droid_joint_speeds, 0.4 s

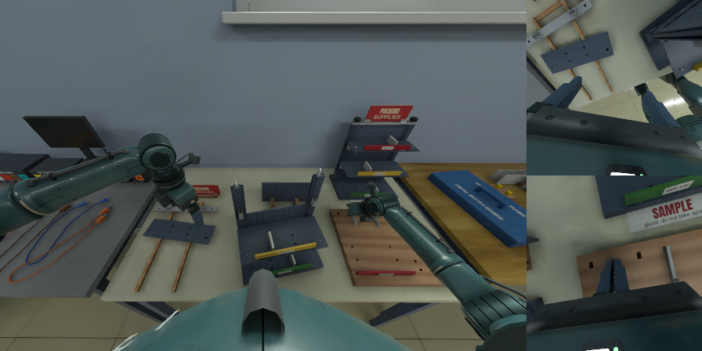R joints 23 37 -26 73 37 -54 11, 563 -376 27, 50 0 -87, 0 -100 0, 4. L joints 66 52 -70 113 77 -97 20, 418 219 225, 0 0 -100, -61 -79 0, 110. Torso joints 495. Base. Head 0 42. Camera 113 0 641, 74 0 -67, 0 -100 0

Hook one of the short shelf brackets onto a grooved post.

[0.04, 0.15, 0.08, 0.36, 0.07, -0.33, 0.11, 1.00, 0.00, 0.00, 0.00, 0.00, 0.00, 0.00, 0.00, 0.00, 0.000, 0.000, 0.000, 0.000, 0.00, 0.00]
